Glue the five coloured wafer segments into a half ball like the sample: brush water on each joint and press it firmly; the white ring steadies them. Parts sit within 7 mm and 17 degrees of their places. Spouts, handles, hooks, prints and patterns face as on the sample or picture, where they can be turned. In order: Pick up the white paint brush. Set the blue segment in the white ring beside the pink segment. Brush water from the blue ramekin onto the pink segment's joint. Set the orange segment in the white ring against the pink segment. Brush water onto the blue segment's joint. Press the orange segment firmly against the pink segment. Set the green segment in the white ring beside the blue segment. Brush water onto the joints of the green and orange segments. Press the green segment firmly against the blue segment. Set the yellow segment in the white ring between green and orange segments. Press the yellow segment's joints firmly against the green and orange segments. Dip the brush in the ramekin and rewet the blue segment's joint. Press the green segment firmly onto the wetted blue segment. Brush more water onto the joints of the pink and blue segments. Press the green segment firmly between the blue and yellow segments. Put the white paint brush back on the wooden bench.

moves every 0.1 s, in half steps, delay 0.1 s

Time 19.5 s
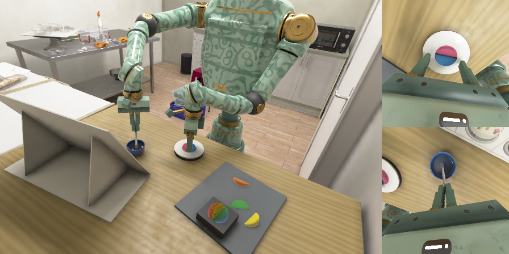C532 R455616425501600492402500481006e455533497 L509628420500600500508500600070e572594449

R551468502503508499500 L552476457500464500500
R577480503504510501500 L570488441500450500500
R595488505504514501500 L581498431502442501500
R604496506504516501500 L586504427502438501500
R607496505504518501500 L588506428500438500500
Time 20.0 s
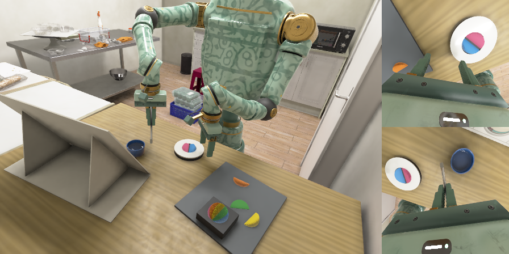C532 R475611426500600495400500492006e458528493 L527625405499600500463499593070e583596442

R609498504506518499500 L586506430500438500500
R608498506506516499500 L586506430501440498500
R599498505504514501500 L581506431501442498500
R589498503503514499500 L574506438498448499500
R567498503503512499500 L556506455498462499500
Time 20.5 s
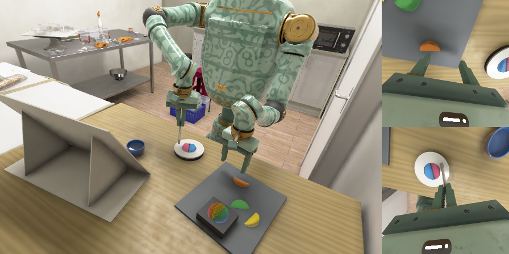C532 R500611427499600499400499505006e465527486 L547627388499600501423499564070e589597440

R543498504 L535502472498476499500
R521498501501502498500 L516500487498488499500
hold
hold
hold
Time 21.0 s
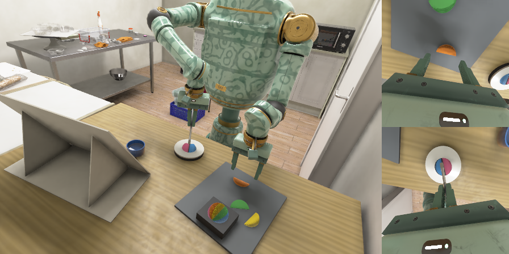C532 R508611428500600501400500509006e470527483 L554627383500600500414500551070e589597440

hold
R497510515 L498506499
R496522531 L497516498501500498500
R497532541497500501500 L496526499
R498534544 L497532498
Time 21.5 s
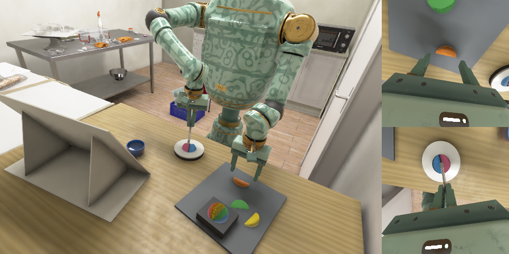C532 R508614432500600500400500509006e468528484 L554630382500600500414500551070e588597441

R498530532 L498530499
R500520514 L500524500500500500497
R502510504 L500516500500500500496
R499504502 L500508500500500500497
R494494491
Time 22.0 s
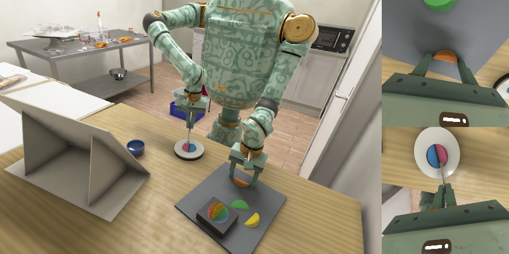C532 R507619437500600499400500509006e465531487 L553636382500600501414500551064e583597445

R491486480
R494494477
R497506483
R497510493
R498504496
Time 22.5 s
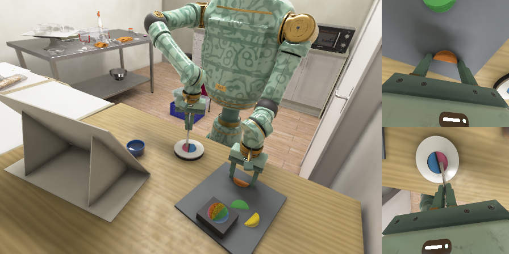C532 R506619433500600499400500509006e467532486 L553636382500600500414500551064e583597445

R498496489
R500492478
R501500477
R501510484
R501512496
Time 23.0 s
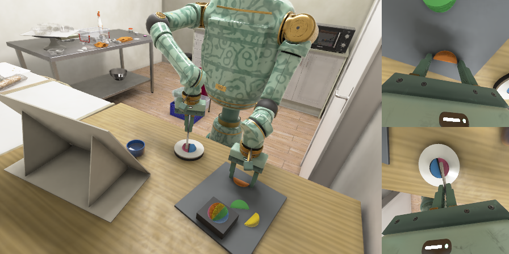C532 R506619429500600500400500509006e469532484 L553636382500600501414500551064e583597445

hold
R499496502
R502484501
R513470499
R521460497
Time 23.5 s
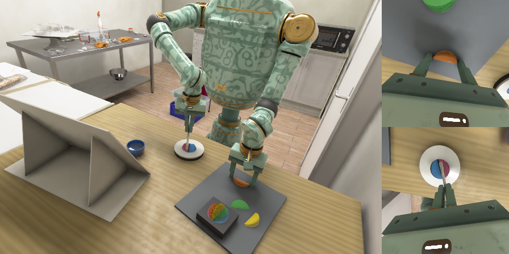C532 R506617429500600499400500509006e469532484 L553636382500600501414500551064e583597445

R524464496
R518474498
R510486499
hold
hold
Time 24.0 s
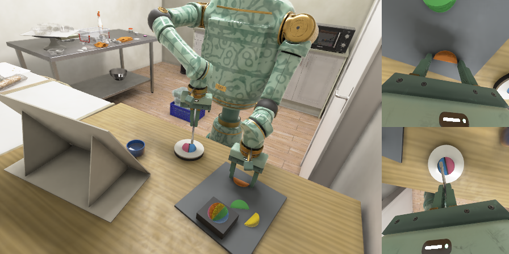C532 R511611428500600499400500509006e471527482 L553636382500600501414500551064e583597445

R502500501
hold
hold
hold
L500500500
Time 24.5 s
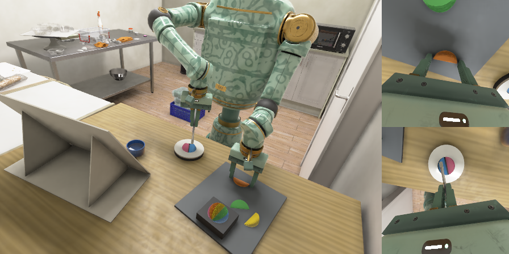C532 R511611428500600499400500509006e471527482 L553636382500600501414500551064e583597445

L500502500500500500497
L500502500500500500496
L500502500500500500497
hold
L502502501500500500497
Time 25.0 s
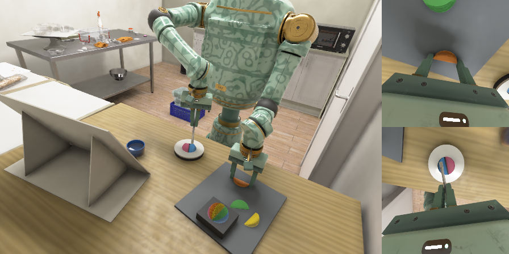C532 R511611428500600499400500509006e471527482 L553636382500600500414500551058e583597445

hold
hold
hold
R484498499500498500500 L499492502
R465498499500496500500 L497482505500502500500
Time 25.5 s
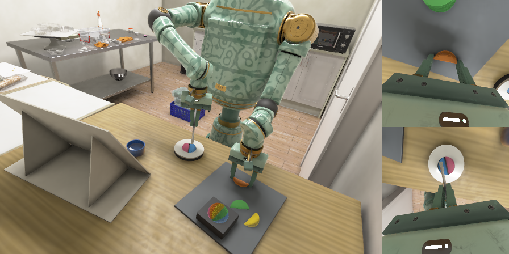C532 R510611428500600499400500509006e470527483 L553636382500600500414500551056e583597445

R437498497500492500500 L483470515500512500500
R413500498500486500500 L466466530500524500500
R395500496500484500500 L444470549500540500500e512500493
R388500496500484500500 L425476568500552500500
R385500497497484501500 L415480576500560500500
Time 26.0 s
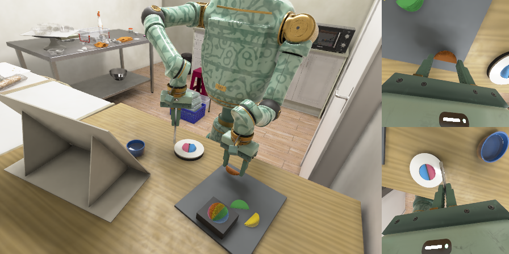C532 R490611427500600499400500499006e464527487 L544629390501600500428500569056e585597444

R385500497497482501500 L411480578500564500500
R388500496499482502500 L410484580502564501500
R395502496500484500500 L408488579502562501500
R414514496500488500500 L411494578502562501500
R439526498499492502500 L417498572500558500500
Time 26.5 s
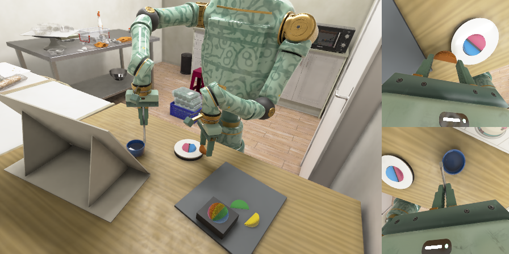C532 R460611425501600499401501484006e458529493 L520625410501600500477500597056e579596444

R468540498499494502500 L434510557500546500500
R489544498 L455518540502532501500
R500536500 L479522522502516501500
R502522501 L493520507
R502510501 L499512502499500502500
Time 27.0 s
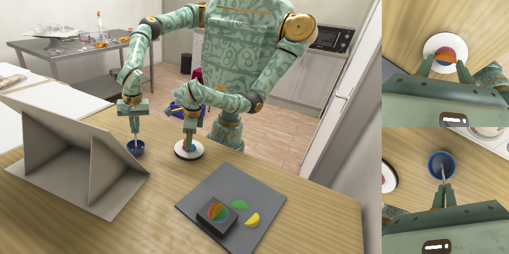C532 R454621425501600498402500480006e460537492 L507630421501600500508500600056e569593452

hold
hold
hold
hold
hold
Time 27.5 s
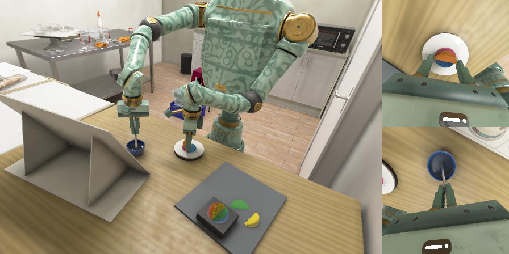C532 R454622425501600498402500480006e460538492 L507630421500600500508500600056e569593453

hold
hold
R502498501
hold
hold
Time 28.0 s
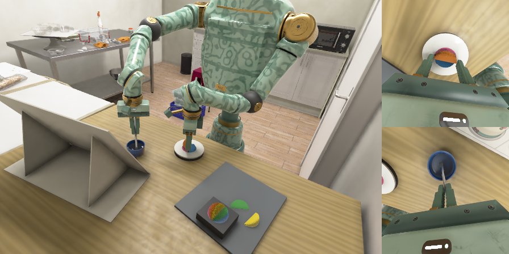C532 R454622425501600498402500480006e460537492 L507630421500600500508500600056e569593453

hold
L502502501e504502493
L503506502500502500500e508504491
L503512499e509504494
L503514499e507502497
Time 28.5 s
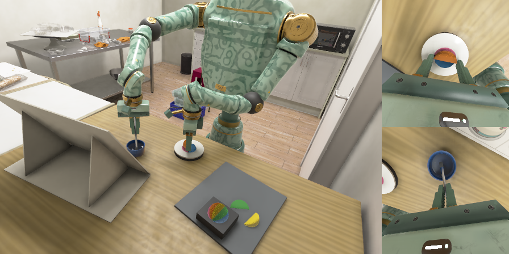C532 R454622425501600498402500480006e460537492 L507632422500600500508500600056e570594451

L502512501e503502502
L502510501e502502504
hold
L502502501500500500514
hold
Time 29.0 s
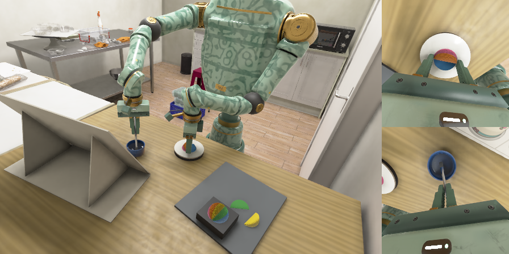C532 R454622425501600498402500480006e460537492 L508634422500600500508500600056e571594452

hold
L500498500
hold
hold
hold
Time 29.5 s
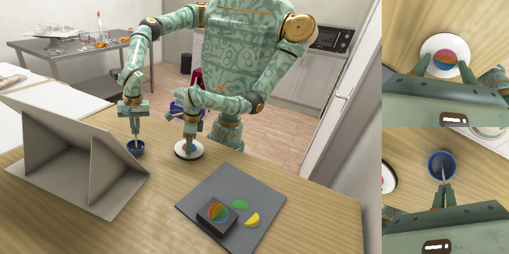C532 R454622425501600498402500480006e460537492 L508634422500600500508500600070e571594452

L500488500
L499478502
L499474502
L500476500
L500484500
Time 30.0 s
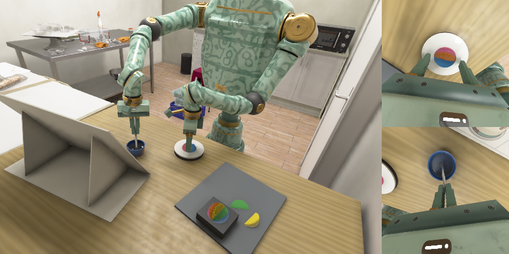C532 R454622425501600498402500480006e460537492 L507630422500600500508500600070e571594450

hold
hold
L500498500499498502460
L500498500499498502460
L500500500500500500460
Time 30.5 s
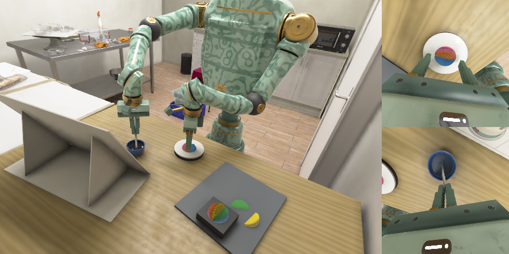C532 R454622425501600498402500480006e460537492 L507628421500600500508501600052e571594448

L502500501500502500475
L500498500500500500500
hold
hold
L502500501
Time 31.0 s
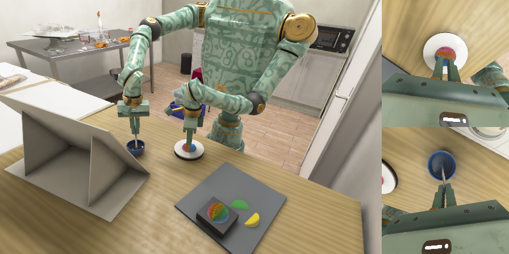C532 R454622425501600498402500480006e460537492 L507628421500600500508500600012e571593448

hold
hold
hold
L496502499
L493506500500502500500
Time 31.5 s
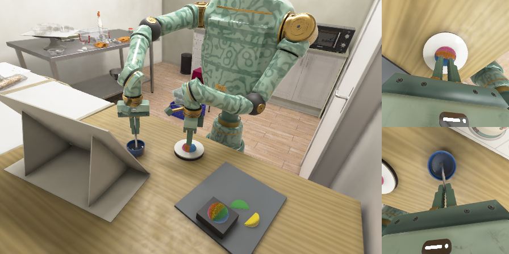C532 R454622425501600498402500480006e460537492 L507629421500600500508500600012e571594449

L490508501
L493508500
L496506499
hold
hold
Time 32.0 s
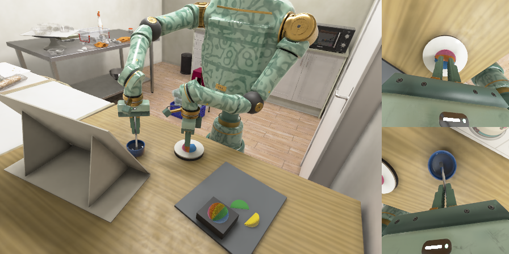C532 R455622425500600498402500480006e460537492 L506630421500600500509500600012e569593450

hold
hold
hold
hold
hold
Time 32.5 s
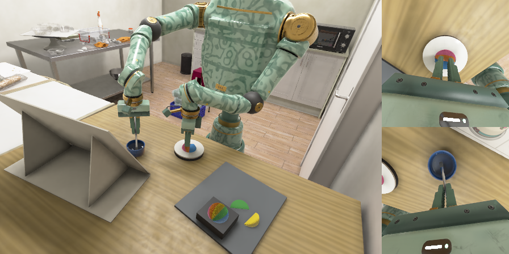C532 R454622425500600498402500480006e460538492 L505630421500600500509500600012e569593450

hold
hold
hold
hold
hold
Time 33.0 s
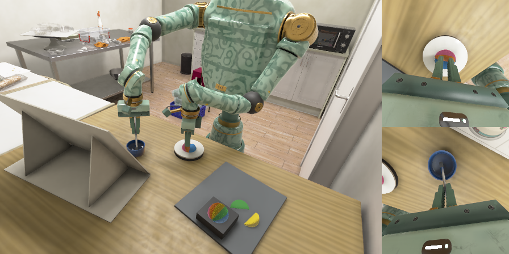C532 R454622425500600498402500480006e460537492 L505630421500600500509500600012e569593450

L497498501
L497490501502500501500
L500478500
L502470501
L502478501
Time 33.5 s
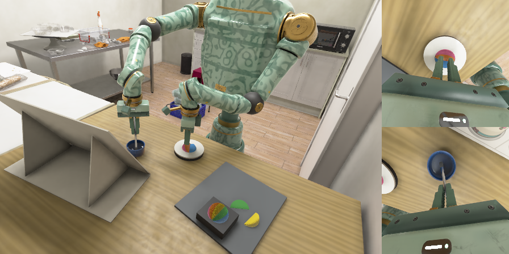C532 R454622425501600498402500480006e460537492 L505627421500600500509500600012e569592448

hold
hold
hold
R502492501 L509498487500492500540
R503482499 L519496472500480500540
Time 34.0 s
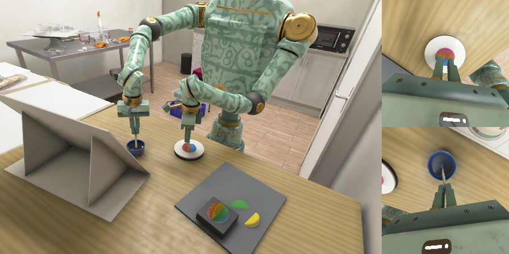C532 R454622425501600498402500480006e460537492 L505625421500600500508500600013e569592446

R504468501 L533494445500464500540
R511460502500502500500 L546492425500450500518
R529462502500504500500 L556492410500440500500
R553470503500508500500 L560492405500434500500
R578482505502512501500 L560492401500434500500
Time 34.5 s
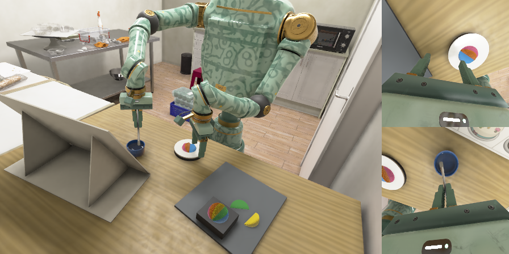C532 R459613425500600498402500482006e458531494 L516623403500600501467499594070e573592441

R597492506503514499500 L560492401500434500500
R607498508501514498500 L560492401498434499500
R608498506500516500500 L562492402498434499500
R607498508500516500500 L560492401498432499500
R607498508503516499500 L560492401498434499500e493470455
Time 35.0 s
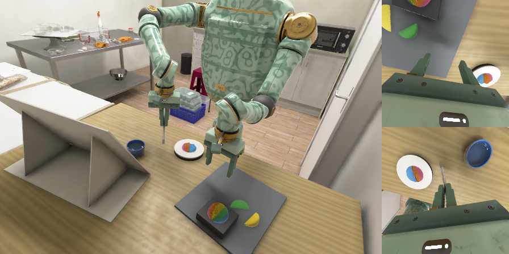C532 R485612427499600499400499496006e460527491 L532622377500600501418499557070e573588433

R601498506501514498500 L557492406498438499500e496466452
R591500507501514498500 L554492413498442499500
R568500506501510498500 L539494437498456499500
R543500504500506500500 L525494459498472499500
R519498503 L511496479
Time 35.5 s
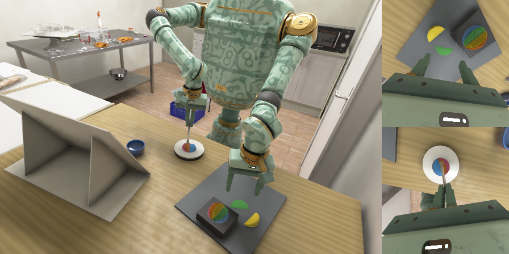C532 R507612429500600500400500507006e469528484 L545620355500600501401500511070e572580421

hold
L499500502500500500500
hold
hold
hold
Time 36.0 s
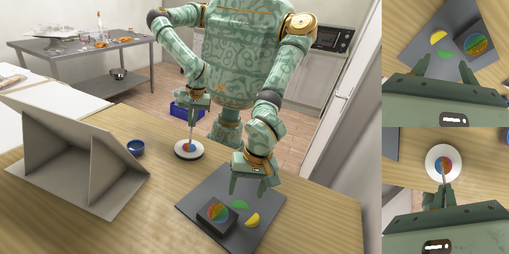C532 R509612429500600500400500508006e470528483 L546620354500600501400500508070e572578419

R505510515 L499506504497500501497
R507522529 L500514507
R511532538 L501526510500498500500
R510534540501500498500 L501534510
R507528529 L501540510498498499500
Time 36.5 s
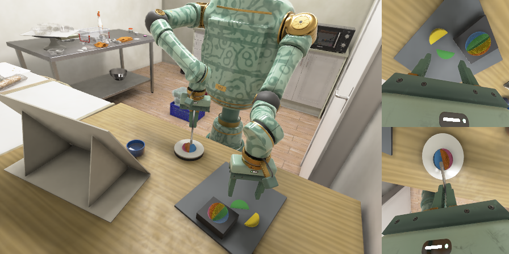C532 R511618436500600500400500508006e467531485 L546625355500600500400500507067e571580422

R504518512 L500538507
R502510504 L501528503
L502518501
R502494489 L500508500
R503486478
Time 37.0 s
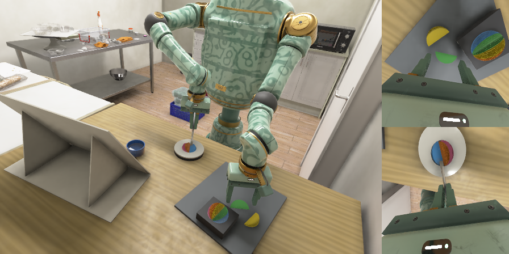C532 R511620437500600500400500508006e467532485 L546632356500600499400500506067e571581424

R503494478
R501506484
R502510494
R501504498
R499494490
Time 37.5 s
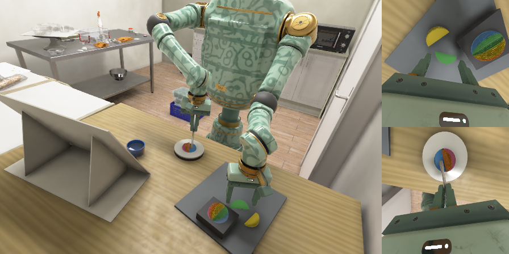C532 R511620433500600500400500508006e470533483 L546632356500600499400500506067e571581424

R496490481
R495500478
R495512485
R497512493
R500504500
